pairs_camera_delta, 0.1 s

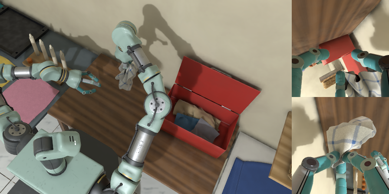R -84 -154 1137, -3 30 95, -91 38 -15, 3, tips 0 -9 148, 6 6 148, -9 7 149. L -250 -61 1280, 81 24 54, -8 -86 51, 44, tips 0 30 147, 26 -15 146, -26 -15 147. Base. Camera 1232, 10 -51 -85

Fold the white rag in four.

R: position x=-1 y=-1 z=-1 rotation rx=+0.7 ry=-0.6 rz=-0.7 grip=+13 thumb thumb_x=+0 thumb_y=+21 thumb_z=-12 index index_x=-24 index_y=-15 index_z=-18 middle middle_x=+24 middle_y=-15 middle_z=-18 | L: position x=+1 y=+0 z=-1 rotation rx=+0.2 ry=+0.9 rz=-0.5 grip=-8 thumb thumb_x=+0 thumb_y=-5 thumb_z=-2 index index_x=-6 index_y=+3 index_z=-2 middle middle_x=+6 middle_y=+3 middle_z=-2 | base forward=+0 left=+0 turn_left=+0.0
